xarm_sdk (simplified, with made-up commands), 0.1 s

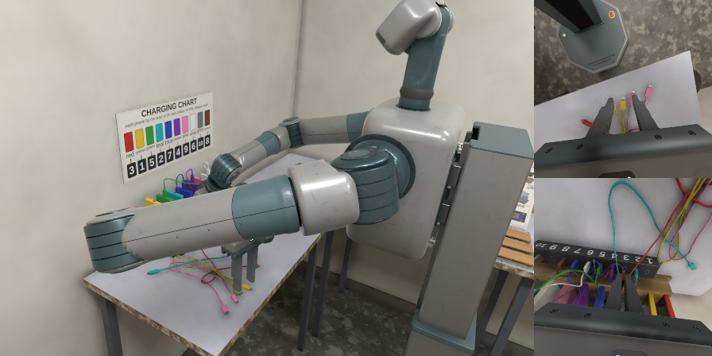R 659 -1 88, 49 -1 -87, 1 100 0, 7. L 372 132 58, 0 -1 -100, 19 98 -1, 42. Base. Camera -48 805 733, 44 -80 -41, -86 -50 6
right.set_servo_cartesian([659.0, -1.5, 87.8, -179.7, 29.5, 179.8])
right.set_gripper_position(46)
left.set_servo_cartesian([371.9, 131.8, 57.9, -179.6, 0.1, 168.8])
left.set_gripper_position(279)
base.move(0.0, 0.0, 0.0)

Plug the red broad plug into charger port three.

right.set_servo_cartesian([659.0, 0.8, 86.8, -179.7, 29.5, 179.8])
right.set_gripper_position(0)
left.set_servo_cartesian([372.4, 131.7, 57.1, -179.6, 0.1, 168.8])
base.move(0.0, -0.1, 0.0)
